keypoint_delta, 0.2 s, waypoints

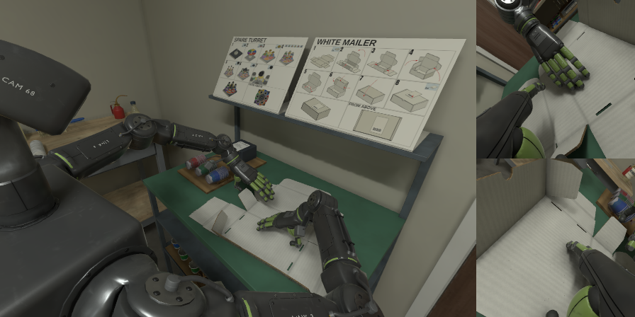R 146 625 550, 6 100 -2, -80 6 60, 96, tips 15 19 106, 26 140 100, 1 153 101, -17 145 97, -37 122 87. L 31 564 736, 14 99 7, -79 7 61, 96, tips 16 -15 107, 26 -140 100, 4 -150 106, -17 -142 101, -37 -121 87. Base. Camera 1501, -1 48 88, 100 1 0

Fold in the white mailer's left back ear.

R498521499499496495505503486t501499501i501499501m503490510r500501498l500500500 L495508504501501498500499496t500498499r500500501 B500500500
